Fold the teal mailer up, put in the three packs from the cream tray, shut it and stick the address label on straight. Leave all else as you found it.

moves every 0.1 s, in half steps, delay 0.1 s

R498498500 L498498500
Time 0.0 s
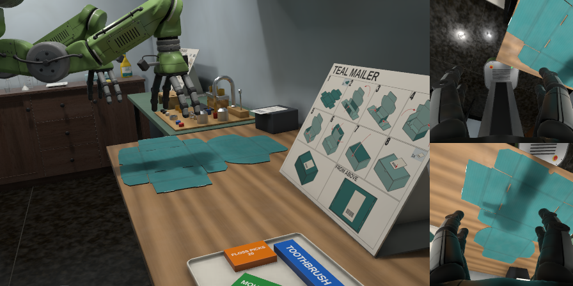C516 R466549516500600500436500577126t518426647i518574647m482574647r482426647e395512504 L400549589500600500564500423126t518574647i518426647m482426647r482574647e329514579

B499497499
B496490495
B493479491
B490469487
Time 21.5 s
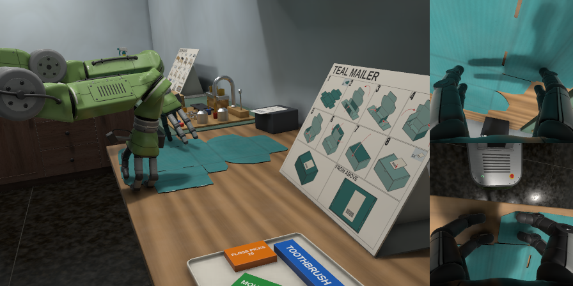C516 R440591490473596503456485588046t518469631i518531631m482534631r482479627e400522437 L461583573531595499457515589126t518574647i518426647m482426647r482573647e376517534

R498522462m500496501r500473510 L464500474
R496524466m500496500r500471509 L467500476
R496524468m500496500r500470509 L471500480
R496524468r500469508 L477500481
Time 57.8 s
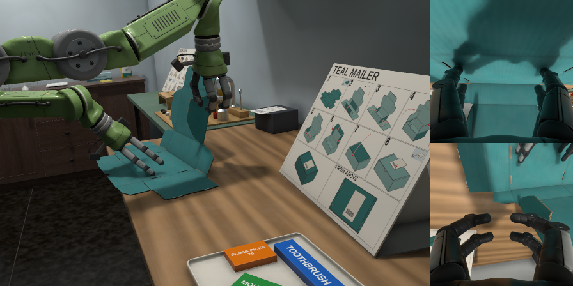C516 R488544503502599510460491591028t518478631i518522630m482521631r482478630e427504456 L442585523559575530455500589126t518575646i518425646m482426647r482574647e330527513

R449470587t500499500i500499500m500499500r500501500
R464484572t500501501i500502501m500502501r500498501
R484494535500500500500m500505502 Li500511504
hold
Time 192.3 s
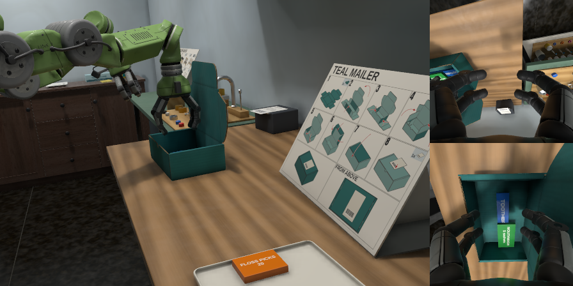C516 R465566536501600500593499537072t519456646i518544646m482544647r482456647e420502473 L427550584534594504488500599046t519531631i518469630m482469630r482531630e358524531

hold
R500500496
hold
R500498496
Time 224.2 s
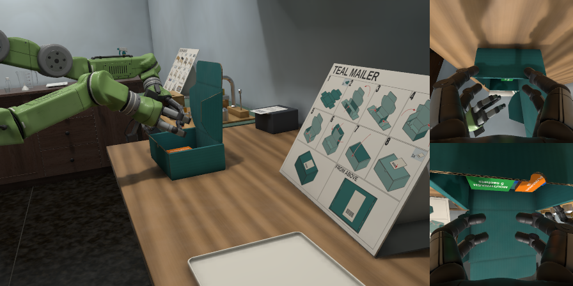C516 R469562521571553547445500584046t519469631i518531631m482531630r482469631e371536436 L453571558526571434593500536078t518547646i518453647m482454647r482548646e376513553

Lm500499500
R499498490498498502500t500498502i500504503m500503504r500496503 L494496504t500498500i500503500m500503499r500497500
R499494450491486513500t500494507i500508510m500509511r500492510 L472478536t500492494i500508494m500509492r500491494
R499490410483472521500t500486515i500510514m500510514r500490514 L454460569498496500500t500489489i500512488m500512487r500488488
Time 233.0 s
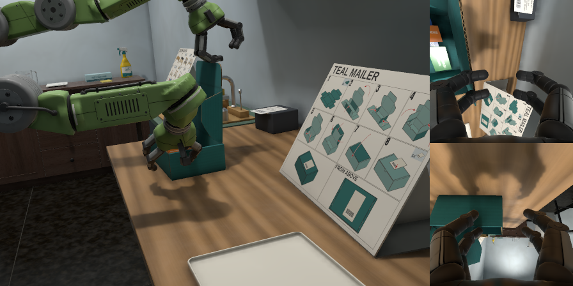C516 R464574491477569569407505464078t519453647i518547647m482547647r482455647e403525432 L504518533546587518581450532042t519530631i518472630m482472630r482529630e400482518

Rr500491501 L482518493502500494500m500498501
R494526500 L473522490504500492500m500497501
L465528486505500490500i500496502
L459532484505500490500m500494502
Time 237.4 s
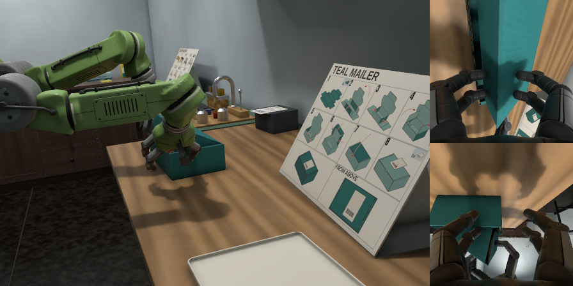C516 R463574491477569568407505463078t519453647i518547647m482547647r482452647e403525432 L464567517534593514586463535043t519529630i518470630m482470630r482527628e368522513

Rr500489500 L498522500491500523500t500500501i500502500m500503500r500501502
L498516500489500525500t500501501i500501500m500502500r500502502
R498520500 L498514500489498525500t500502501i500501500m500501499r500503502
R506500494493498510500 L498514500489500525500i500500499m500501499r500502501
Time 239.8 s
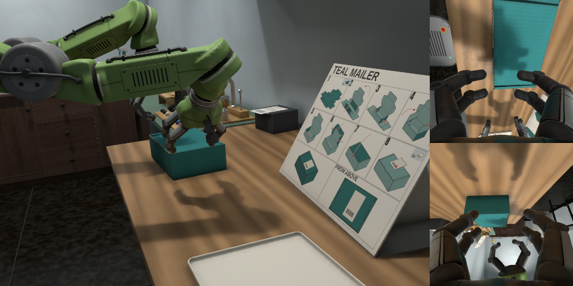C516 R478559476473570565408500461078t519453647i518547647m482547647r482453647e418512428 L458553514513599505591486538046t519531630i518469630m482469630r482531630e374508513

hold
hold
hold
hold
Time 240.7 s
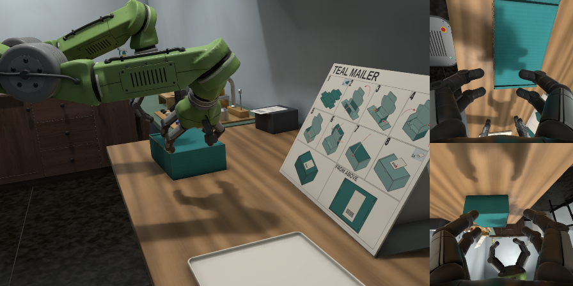C516 R478559477473570566408500462078t519453647i518547647m482547647r482453647e417512428 L458553514513599505591486538062t519539638i518460638m482460638r482539638e374508513

Lt500529506i500476506m500475506r500525506
Lt500516500i500485500m500485500r500515500
hold
Lt500502499
Ri500499500m500499500r500501500 Lt500499500i500501500m500501500r500499500
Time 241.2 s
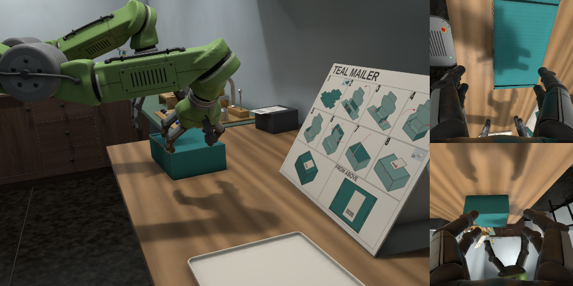C516 R478559477473570566408500462078t519453647i518547647m482547647r482453647e417512428 L458553514513599505591486538126t519573647i518427646m482427647r482573647e374508513

R506492472500510498500t500506497i500494495m500494495r500507496 L503500516503500490500t500491500i500507500m500507500r500493500
R520480433498524496500t500510491i500488488m500488488r500512488 L512502535509500477500t500487500i500512500m500512500r500488500
R527474412498532494500t500512487i500487485m500487485r500513485 L515502545512500473500t500489500i500512500m500511500r500489500
R529474408500534494500t500512487i500489488m500489488r500511488 L515500547512500471500t500492500i500511500m500511500r500489500
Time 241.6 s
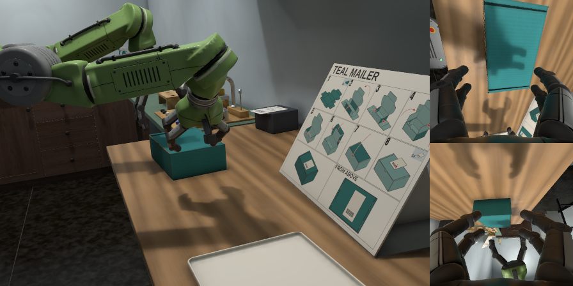C516 R481557467482572568404502473060t519461641i518537639m482537639r482463640e415513425 L460554519523597510590475537111t519563647i518436647m482436647r482564647e372511514

R529474408500534494500t500509492i500490494m500490494r500510494 L515500547512498469500t500495500i500512500m500511500r500489500
R529474410498532494500i500490498m500490498r500510498 L517502547512498469500t500496500i500512500m500511500r500489500
R531474412498532494500t500503499i500488500m500488500r500511500 L517502549514500469500t500495500i500512500m500511500r500489500
R529476412498534494500t500504500i500488500m500488500r500512500 L517504549514500469500t500493500i500512500m500511500r500489500
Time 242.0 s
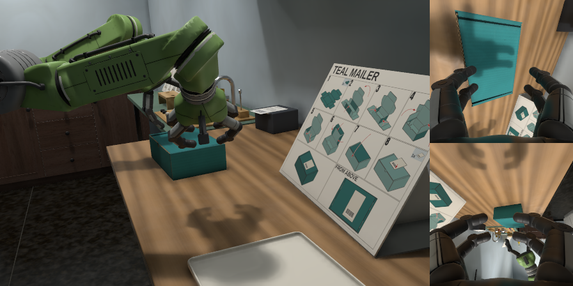C516 R490551444505572569400506501035t519472631i518523631m482523631r482477631e411514414 L466554531546587520580450534087t519555647i518452647m482450647r482550647e363521516

R520482439500524496500t500505500i500495500m500495500r500505500 L517504547512500469500t500492500i500512500m500511500r500489500
R507492476t500508500i500495500m500495500r500506500 L517502547512498469500t500491500i500512500m500512500r500488500
Rt500511500 L517502549514498469500t500491500i500512500m500512500r500488500
Rt500502498i500494497m500494497r500506497 L517504549514500467500t500491500i500512500m500512500r500488500
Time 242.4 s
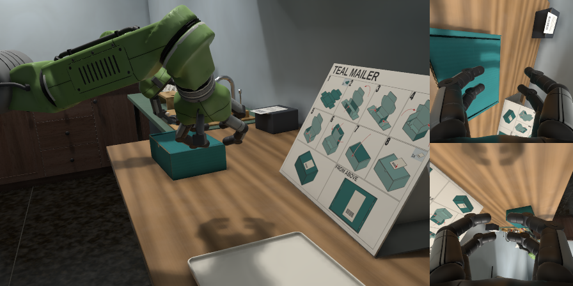C516 R493548435514572568401508512021t519479631i518516631m482516631r482484631e410514411 L470554540561575527569433529066t519546647i518464647m482462647r482538647e358527518

Rt500499500i500499500m500499500r500501500 L517504549512500467500t500492500i500512500m500512500r500488500
Rt500502500 L517502549512500469500t500489500i500512500m500513500r500488500
R496498500t500505499i500495498m500495498r500505498 L517504547514498469500t500488500i500505500m500506500r500493500
Rt500502500i500501500m500501500r500499500 L517504547514498469500t500488500i500505500m500506500r500494500
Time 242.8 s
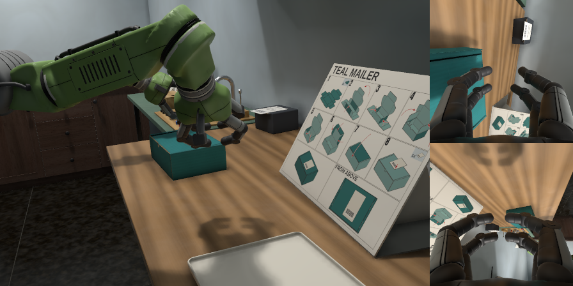C516 R493549436514572568401508512015t519482631i518514631m482514630r482486631e410514411 L475554551576556533552417522041t519534647i518478647m482476647r482524647e352532519

Rt500502500 L519504547512500469500t500487500m500504500r500496500
L519506549512500469500t500495498i500509497m500510497r500491497
L519506549512498467500t500499500i500501500m500502500r500499500
L517504549512498467500t500498499i500502499m500502499r500498499
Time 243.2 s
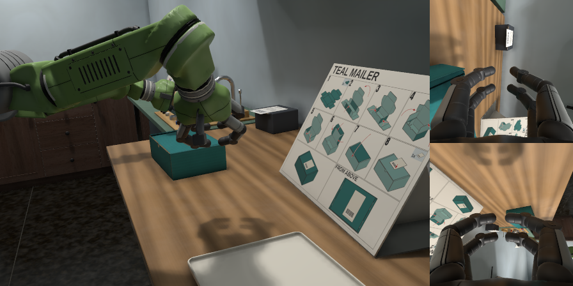C516 R493549436514572568401508512013t519485630i518514630m482514630r482486630e410514411 L480555563587531539529405513022t519523646i518484645m482484646r482517645e351537521

L510502533509500477500t500489497i500511496m500511496r500489496
Lt500498500i500498500m500498500r500501500
L498498502502500498500t500498500i500502500m500502500r500497500
Lt500503502i500492503m500492503r500507503
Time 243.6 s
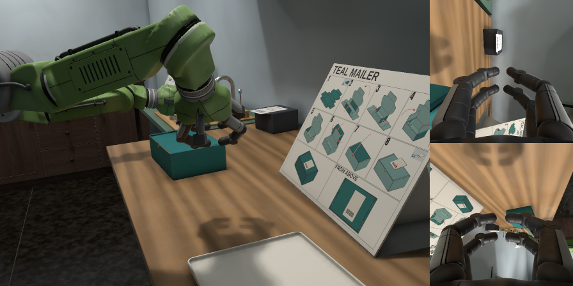C516 R493549436514572568401508512013t519486630i518514630m482514630r482486630e410514411 L482555567589521540519402508016t519518646i518486645m482486645r482514645e351538522

hold
Lm500496501
R498498502 L498500502
R500498502 L498500504
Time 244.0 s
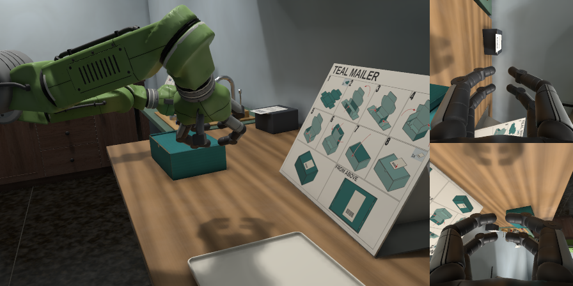C516 R493549436514572568401508512013t519486630i518514630m482514630r482486630e410514411 L482555567589521540519402508021t519519647i518481647m482481647r482518647e351538522

hold
R498498502
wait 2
B501500500
B508502501
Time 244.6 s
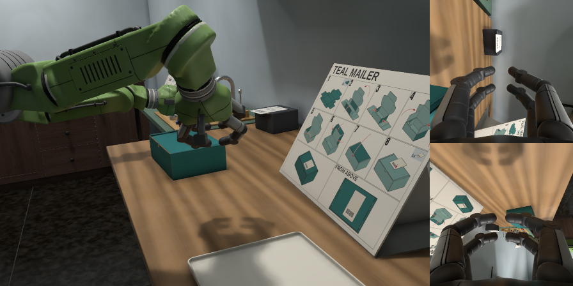C516 R493549436514572568401508512013t519486630i518514630m482514630r482486630e410514411 L482555568589521540519402508022t519519647i518481647m482481647r482519647e352538523

L498500502 B519505502
B530508503
R506504508498500500500 B538510503
B543511504
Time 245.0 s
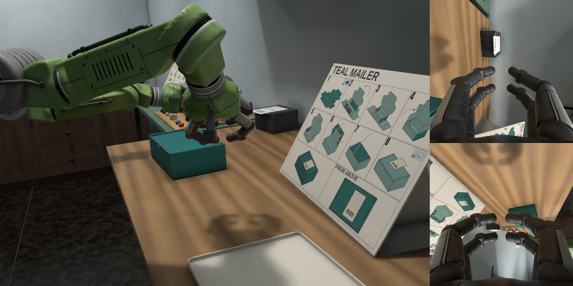C516 R501548442514572568401508511013t519486630i518514630m482514630r482486630e420514419 L489555574589521540519402508022t519519647i518481647m482481647r482519647e361538530

B545511504
B542511504
R492494496 B537510503
B528507502
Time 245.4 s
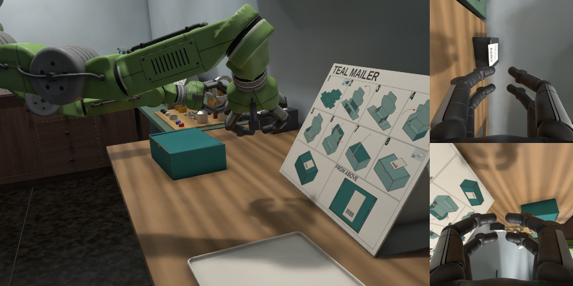C516 R519549457513573568401508510013t519486630i518514630m482514630r482486630e436514431 L505556588589521541519402509022t519519647i518481647m482481647r482519647e376538542

B518504502
hold
hold
L498500500 B500500500
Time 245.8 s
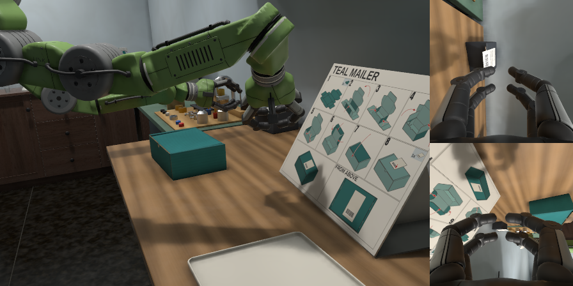C516 R524549462512573568401508509013t519486630i518514630m482514630r482486630e440514434 L509556593588521542519402509022t519519647i518481647m482481647r482519647e379539544

L517530513
L538562528
L544566532
L537552524
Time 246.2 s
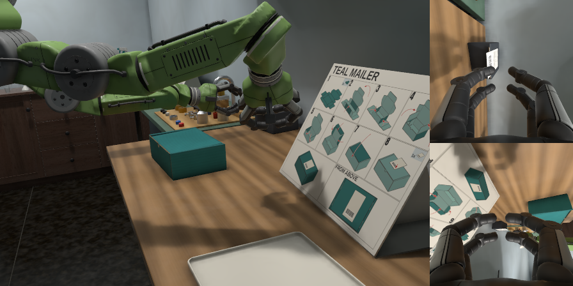C516 R523549461513572568401508510013t519486630i518514630m482514630r482486630e441514434 L514564596588521542519402509022t519519647i518481647m482481647r482519647e388538548

L529538516
L523524513
L521512511
L521510511
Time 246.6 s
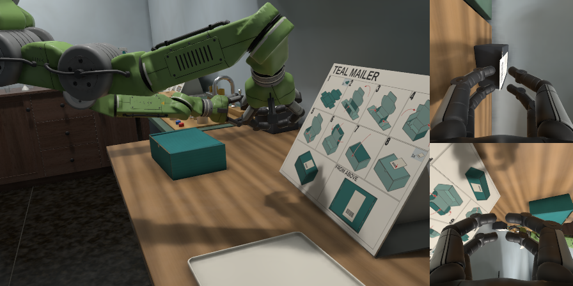C516 R524549461513573568401508510013t519486630i518514630m482514630r482486630e440514434 L521571600589521542519402508022t519519647i518481647m482481647r482519647e394537550

L525508513
Re504498500 L527504514e547460519
L527500514
L527494512500502498500
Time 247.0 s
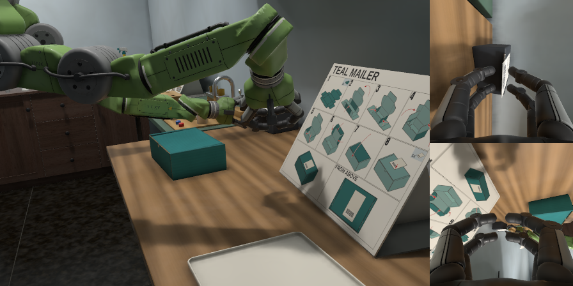C516 R524548461513572568401508510013t519486630i518514630m482514630r482486630e440513434 L527572603588521542519402508022t519519647i518481647m482481647r482519647e405528554

L514504505
hold
hold
L496496500
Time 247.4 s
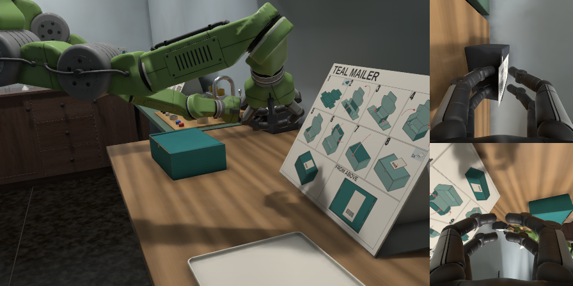C516 R524549461513572568401508510013t519486630i518514630m482514630r482486630e440514434 L530573604589520541519402508022t519519647i518481647m482481647r482519647e410524556

hold
hold
hold
hold
R490506543500490500500 Lt500496500i500505500m500505500r500495500
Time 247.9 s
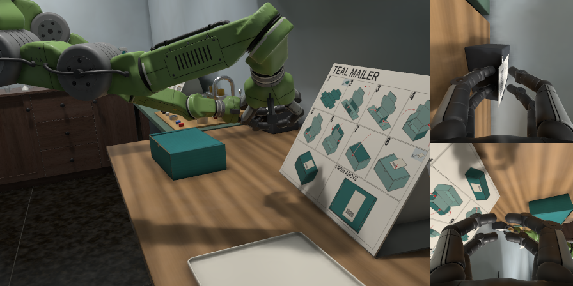C516 R524549461513572568401508510013t519486630i518514630m482514630r482486630e440514434 L530573604589520541519402508022t519519647i518481647m482481647r482519647e410523556

R485514585500478498500 Lt500495500
R484516599500474498500 Lt500495500i500505500m500505500r500494500
R485514591500478500500 Lt500495500i500505500m500505500r500494500
R489508557500486500500 Lt500495500i500505500m500505500r500494500
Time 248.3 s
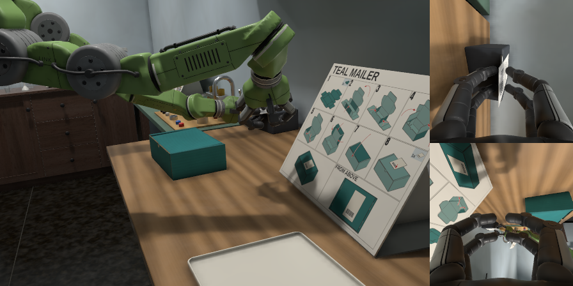C516 R521552478502572569401509494013t519486630i518514630m482514630r482486630e442514440 L530573604589520541519402508012t519514647i518486647m482486647r482514647e410523556

Lt500495500i500505500m500505500r500494500
R496498498 Lt500495500i500505500m500505500r500494500
Lt500500499i500506500m500506500r500499500
Lt500501500i500507499m500505500r500500499
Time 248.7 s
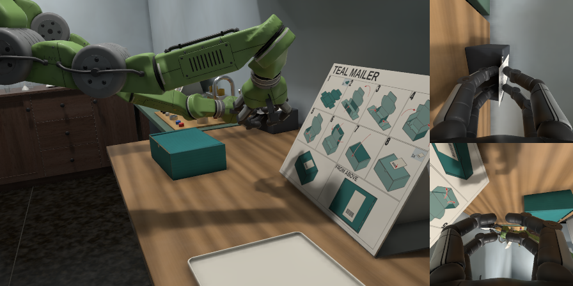C516 R520553483500572569401509490013t519486630i518514630m482514630r482486630e443514443 L530573604589520541519402508003t519509647i518490647m482491647r482509648e410523556

Lt500494497i500508496m500509496r500489495
Lt500483492i500522487m500522487r500474486
L496492500t500474486i500532478m500533477r500463476
R496498500 L494482500t500474485i500534476m500535475r500462474
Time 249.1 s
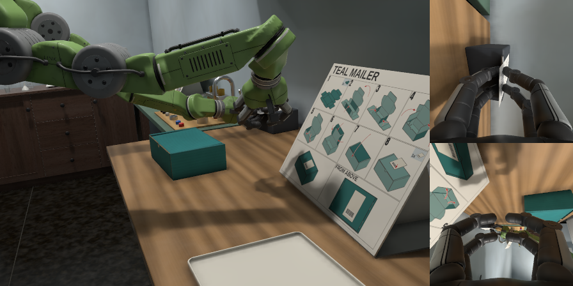C516 R520553483500572569401509490013t519486630i518514630m482514630r482486630e443514443 L530573604589521541519402509000t519507646i518493646m482494646r482508647e410523556

L492470498
L490460497i500535476m500536475
L490450497t500477486i500534476m500535475r500465476
L488446495t500478486i500535476r500466476e482508493
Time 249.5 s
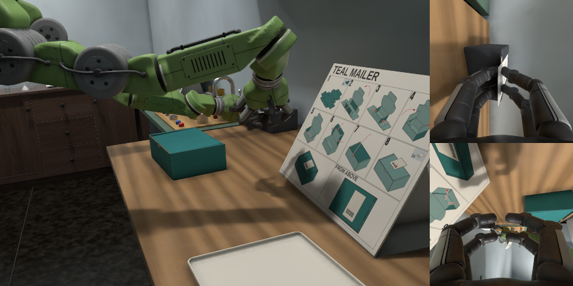C516 R521553483499573569401509490013t519486630i518514630m482514630r482486630e443514443 L530571604588522541520402509000t519505645i518492646m482492647r482505646e405528555

L484446493e479514491
L485448491e479518491
L488448493e482516493
L486452493e484514495
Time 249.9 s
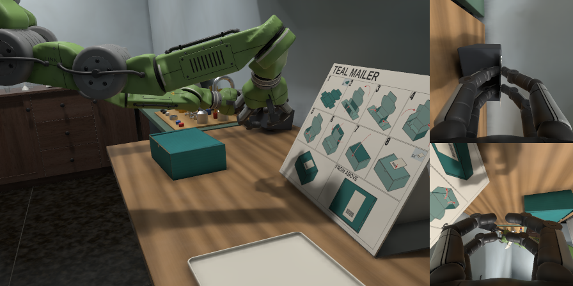C516 R520553483500573569401509490013t519486630i518514630m482514630r482486630e443515443 L527565603588523542521403509000t519505645i518492646m482492647r482505646e400532553

L486452493e486510495
L484448493m500537474e486512495
L475426489m500536475
L468418474502502494500t500477485r500465474
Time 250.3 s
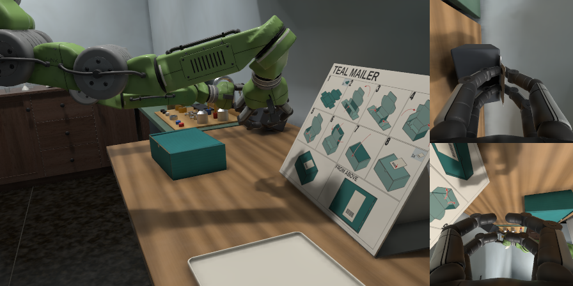C516 R520553483499573569401509490013t519486630i518514630m482514630r482486630e443515443 L525560602588523542521403510000t519505646i518492646m482492646r482505647e397534551

L471434442502506492500
L479454417503508490500
L482470405503508490500
L482474403503508490500
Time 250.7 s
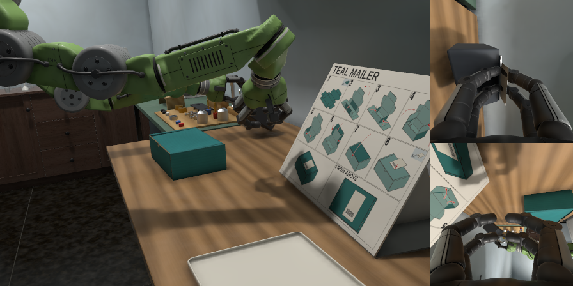C516 R520553483500573569401509490013t519486630i518514630m482514630r482486630e443515443 L519553585590524537522403508000t519507646i518492646m482492646r482506647e386539544

L480472405501508488500
L478472405501510488500
L478472405501510490500
L478472405501508490500
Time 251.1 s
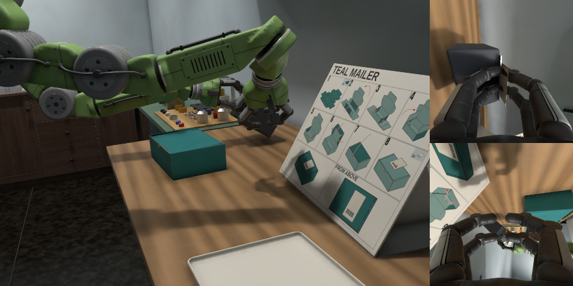C516 R520553483499572569401509490013t519486630i518514630m482514630r482486630e443515443 L515552567592522532521402507000t519506646i518492646m482492646r482506647e380542540

L478474405503508488500
L480476405503510488500
L481478407501510490500
L479476407501508490500
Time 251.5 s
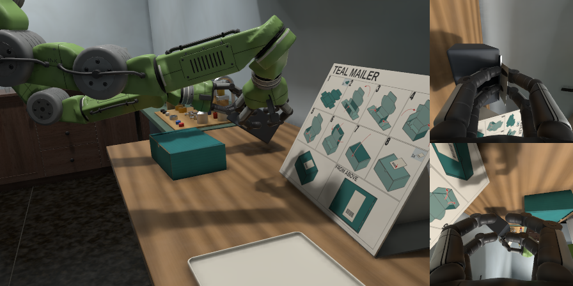C516 R520553483500572569401509490013t519486630i518514630m482514630r482486630e443515443 L511551546594520526519402505000t519507646i518492646m482492646r482506647e375544535

L477478407501508490500
L478478405501510490500
L478478405499510490500
L479478407499508490500
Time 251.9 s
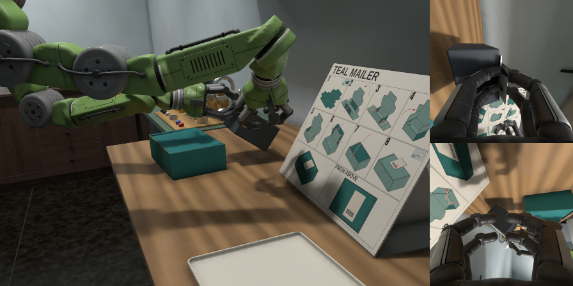C516 R520553483500572569401509490013t519486630i518514630m482514630r482486630e443515443 L507550522596518520518402503000t519507646i518492646m482492646r482506647e371545531

L477480407502508492500
L479482419502508492500
L487484457
L494486492
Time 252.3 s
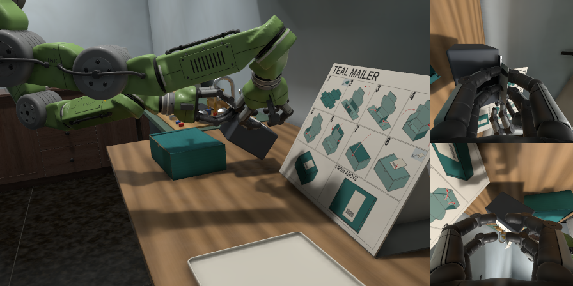C516 R520553483500572569401509490013t519486630i518514630m482514630r482486630e443515443 L503549506597517515517401502000t519506646i518492646m482492646r482506647e371545528

hold
hold
L494486502502500492500
L494486500501500490500
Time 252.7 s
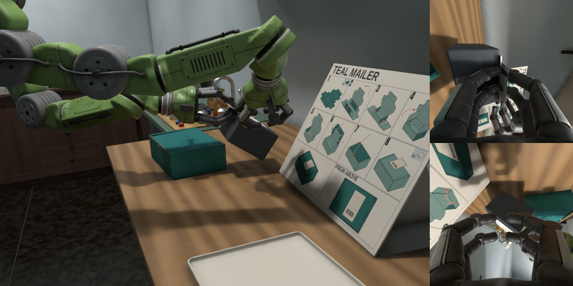C516 R520553483500572569401509490013t519486630i518514630m482514630r482486630e443515443 L504549506598516515516401502000t519507646i518492646m482492646r482506647e371545528

R492494498
R492492498 L494486500500500492500
hold
R494496500 L494486502500500492500
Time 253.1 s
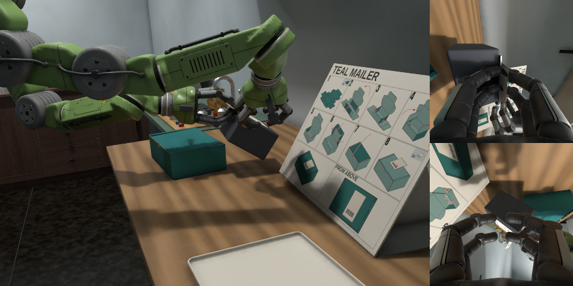C516 R520553482500572569401509490013t519486630i518514630m482514630r482486630e443515443 L503549506598515515515401502000t519507646i518492646m482492646r482506647e371545528

Le506508498
hold
B496500504
B484500516
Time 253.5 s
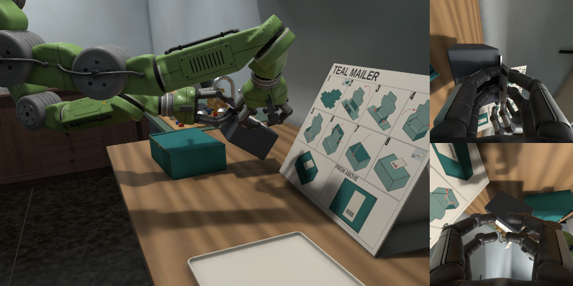C516 R520553483499572569401509490013t519486630i518514630m482514630r482486630e443515443 L503549506598515515514401502000t519506646i518492646m482492646r482506647e371546528

B469499531
L482480501502500492500 B456499544
B448498551
B447498551
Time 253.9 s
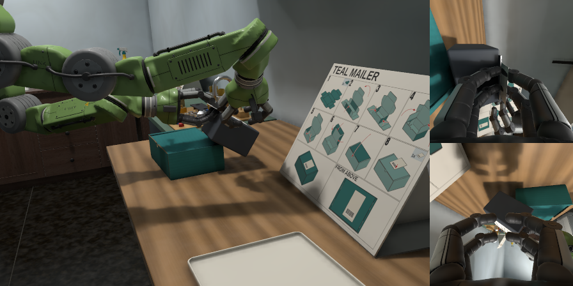C516 R502553496491572568403509478013t519486630i518514630m482514630r482486630e430515446 L483548517595513527513401503000t519506646i518492646m482492646r482506647e348546522

B453499546
B465499535
B481499519
L508500506
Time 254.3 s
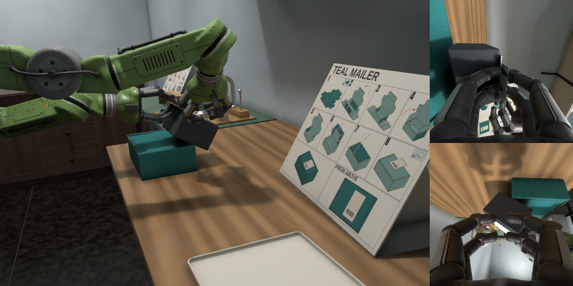C516 R484552504484572567406509468013t519486630i518514630m482514630r482486630e420515449 L463547523592513537512401504000t518507646i518492645m482491646r482506647e331545515

L506498504498500496500
R500500504
hold
hold
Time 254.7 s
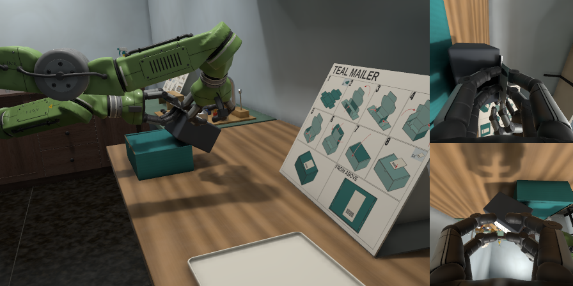C516 R487553506483573567406508468013t519486630i518514630m482514630r482486630e420515449 L466549525592515537514401505000t518507646i518492646m482491646r482505647e331545515

hold
hold
hold
hold
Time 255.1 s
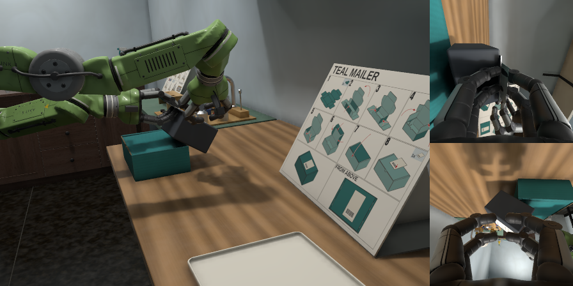C516 R486553505484572567406509468013t519486630i518514630m482514630r482486630e420515448 L464549524592514537513401505000t519507646i518492646m482491646r482506647e331546515

hold
R453502519500502500500 L456494499500502494500
R410506539500506498500 L418494499502504494500
R393506548500508498500 L400494502502504494500
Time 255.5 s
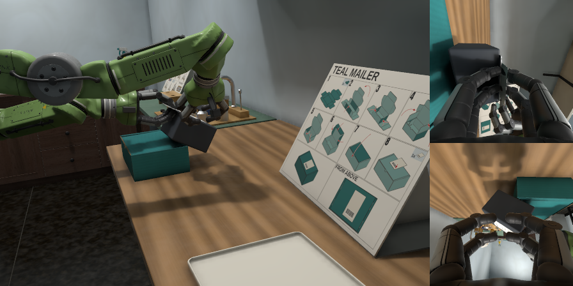C516 R481554508484573567405508469013t519486630i518514630m482514630r482486630e417517449 L460550524592515535513401506000t519506646i518492645m482491646r482505647e328546515

R400506546500506500500 L402500504500504494500
R439506528 L424518504502504494500
R482504509 L450538503
L476538501
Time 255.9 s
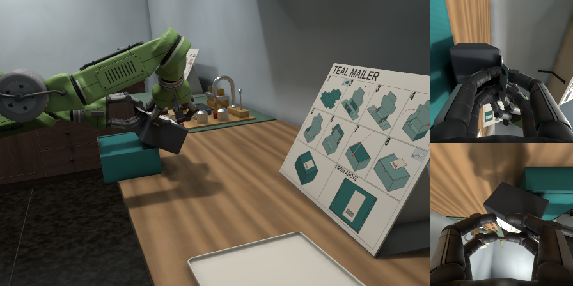C516 R464555516488573567404509473013t519486630i518514630m482514630r482486630e400524449 L441551523594511532510401504000t518508646i518495645m482494645r482507647e307548519

R504502500 L488532505500500502500t500474484i500531480m500532479
Li500528482m500529481
L492528506
hold
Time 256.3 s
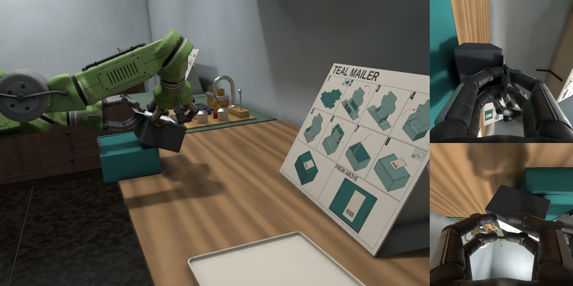C516 R465555515487573568404509472013t519486630i518514630m482514630r482486630e401524449 L441551523594510532509400504000t518509647i518497644m482496644r482509648e306548520

L494528506
R500500502
R504502506
Lt500472483i500526483m500528482r500461472
